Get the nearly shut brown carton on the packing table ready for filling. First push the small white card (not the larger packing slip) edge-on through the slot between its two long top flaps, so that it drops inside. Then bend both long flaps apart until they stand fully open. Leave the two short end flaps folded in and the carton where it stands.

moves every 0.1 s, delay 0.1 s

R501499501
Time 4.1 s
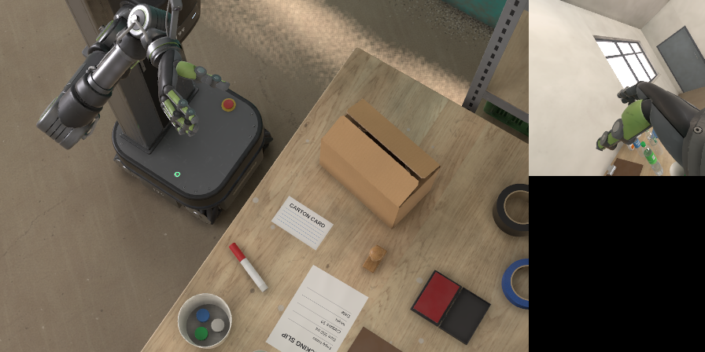C571 R464856410586509450455469416083t516498613i525600610m507602614r489602610l471598591e386913427

Rt506503501i500503499m500501500
Rt532522500i501508497m500508498r500503499
Rt551547488i502521488m499521491r498513494l497504498
Rt547568470i503526481m499527486r496521487l494508495
Rt515575458i503523481m498526484r494526481l490513489
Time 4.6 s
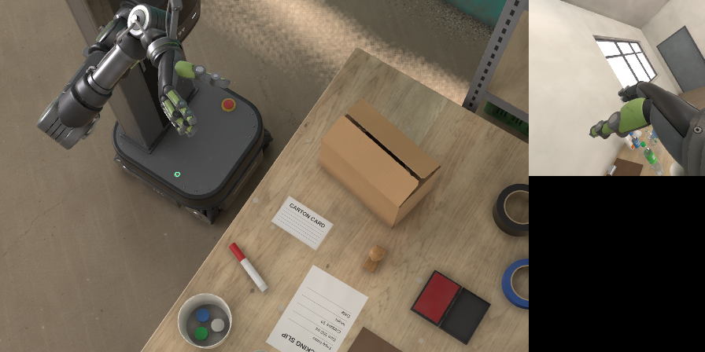C571 R464856410586509450455469416078t545514614i526608606m506610612r488605609l470598591e386913427

Rt491557465r495519484l490513487
Ri501505495m499508493r497511490l494506493
Rt489510495i499500500m500503496
Rt493497504i494481515m499481511r499493505l499500499
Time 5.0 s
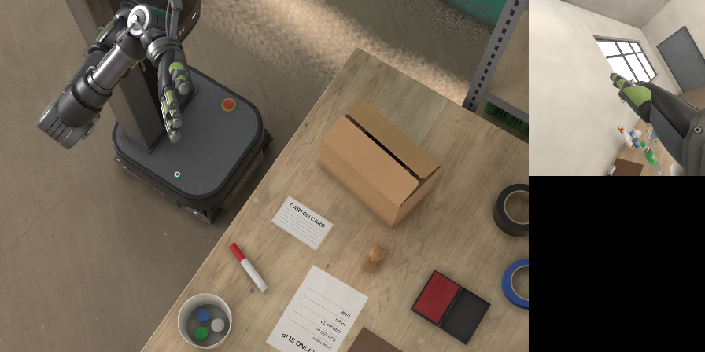C571 R464856410586509450455469416027t562589572i528628591m505636597r483629591l460611580e386913427

Rt491484510i492452522m500441512r501458516l501482511
Rt483473510i494435517m501419486r504426499l508450507
Rt474465504i498447506m502436466r506427469l512437485
Rt473468497i500471498m502468466r505455461l511453467
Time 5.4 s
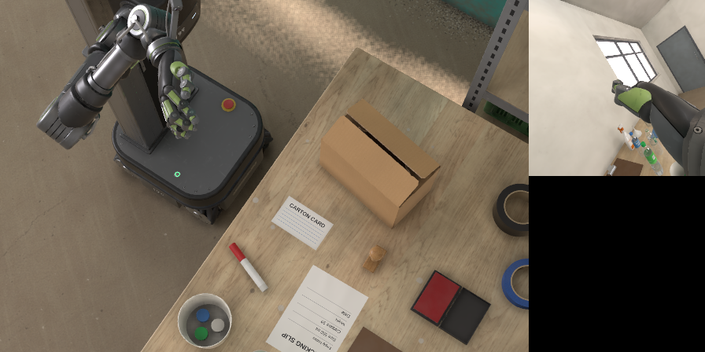C571 R464856410586509450455469416000t550579579i521586613m505582608r483591606l462591592e386913427

Rt482480496l507481470
Rt490489496i500497499m500498494l504497487
Ri500497499m500499495r500499495l501499496
R502502499499497502500i500497499r500500496l500500497
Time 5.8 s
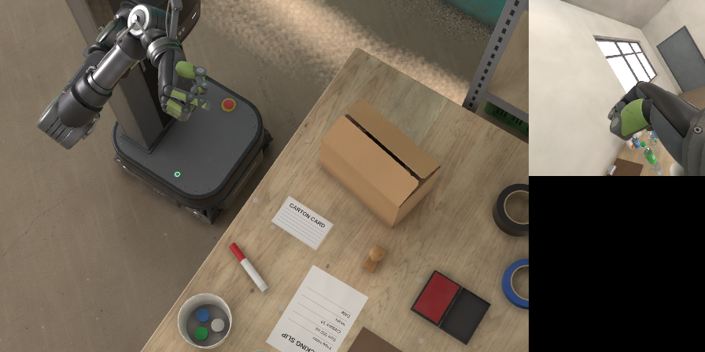C571 R464856410586509450455469416000t526547579i520557611m506550574r488546568l473544561e386913427

R505506495499493506500t499500498l500500497
R509512490498486511500i500499500
R512519486497481516500t499501498
R515525486495477518500
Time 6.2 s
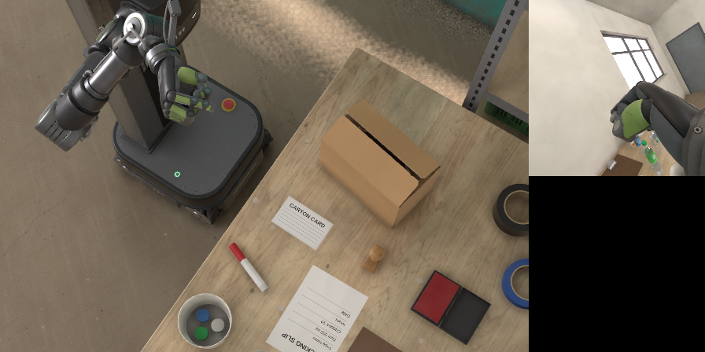C571 R466859408590515459466465413000t524545577i521553610m506550571r488546564l473544558e383917427

R516529488493477517500
R516532491492478514500
R515534494492479513500
R514535495491480511500
